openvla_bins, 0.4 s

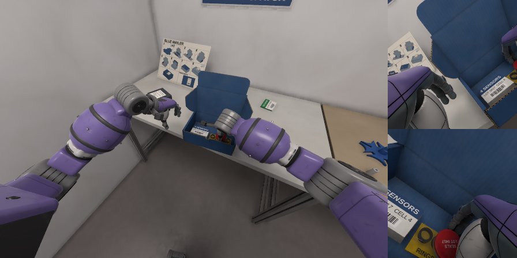R 136 36 639, 0 68 73, 37 -68 63, 56, tips 15 11 124, 24 82 126, 7 83 126, -10 41 63. L -94 -39 560, 7 59 81, -48 73 -49, 63, tips 15 -7 124, 24 -86 125, 6 -85 126, -10 -40 66. Base. Head 12 47. Camera 1381, 0 -68 -73

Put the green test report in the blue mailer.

128 121 120 128 128 128 150 128 128 128 128 128 128 128 128 128 128 128 129 119 130 124 124 122 124 169 128 128 128 128 128 128 128 128 128 128 128 128 128 128 128 128 128
